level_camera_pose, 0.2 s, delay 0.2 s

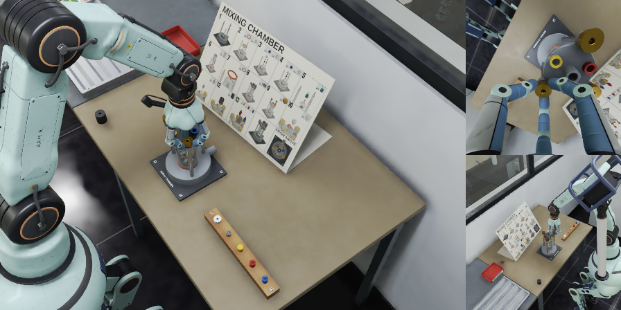R -124 1047 817, 0 100 0, 72 0 69, 21, tips 0 -19 147, 16 7 146, -15 11 147. Base. Camera 1235, -1 81 59, 100 1 0
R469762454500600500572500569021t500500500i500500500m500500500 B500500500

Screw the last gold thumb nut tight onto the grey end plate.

R469762454500600500599500516006t500509496i488498495m510490494
